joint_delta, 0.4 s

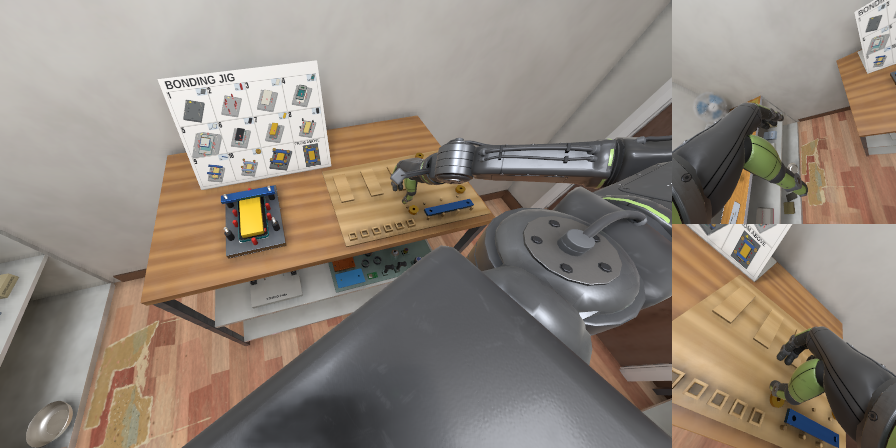R joints 84 106 -111 129 36 -48 69, 325 -450 72, 0 0 -100, 93 -36 0, 32, tips 15 23 124, 23 70 125, 6 71 125, -10 40 66, -22 39 59. L joints 126 70 -74 100 92 -105 31, 401 369 478, 0 0 -100, -100 0 0, 96, tips 15 12 123, 21 -106 124, 4 -106 125, -13 -107 122, -28 -104 102. Torso joints 424. Base. Head -37 56. Camera 77 -43 580, 45 -33 -83, -60 -80 0

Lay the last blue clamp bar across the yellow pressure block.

R450633510429599661315500t500500500i500501500m500500500r500500500l500500500 B500500500
